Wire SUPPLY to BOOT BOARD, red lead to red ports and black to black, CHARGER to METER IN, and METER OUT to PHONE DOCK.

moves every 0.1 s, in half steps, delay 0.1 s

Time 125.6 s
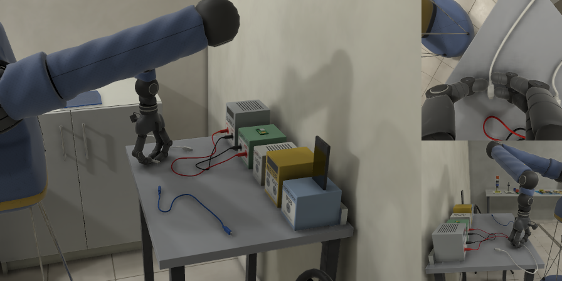C524 R450690644503600498565500576007t500482659i515507661m485516660e501556565

Rt500517490i500488492m500487493
Rt500519489i500485491m500485492
Rt500515491i500488492m500486493
Rt500512494i500490494m500487494
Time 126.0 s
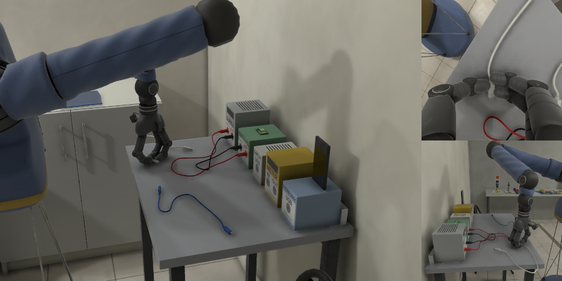C524 R450690644503600498564500576001t500487656i515505659m485515660e501556565

Rt500510496i500491495m500489495
Rt500508497i500493496m500491496
Rt500506498i500494497m500492497
R498498501t500503499i500496498m500494498
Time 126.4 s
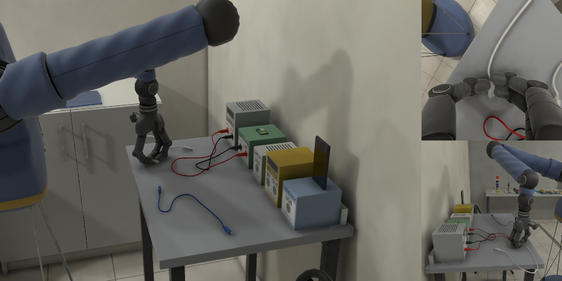C524 R450690644503600498564500576001t500487657i515505660m485515660e501556565

R498490501t500502500i500498499m500496499
R497482497500494500500e501496489
R498474492500484500500i500497498m500496498e502490483
R502468485498474499500t500503499i500496498
